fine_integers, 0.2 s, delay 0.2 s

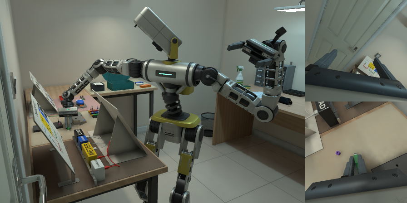R 282 -572 18, 45 43 -78, 70 -72 0, 12. L 339 406 514, 91 -41 -10, -34 -85 40, 110. Base. Camera 1191 522 581, -84 -46 -28, -49 87 2
28168,-57194,1780,-25504,-10336,-9011,1161,33893,40561,51371,20008,-129,16449,11000,0,0,0

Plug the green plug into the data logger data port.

28170,-57188,1775,-25507,-10334,-9010,2561,33893,40554,51378,20008,-131,16450,11000,-3,2,0
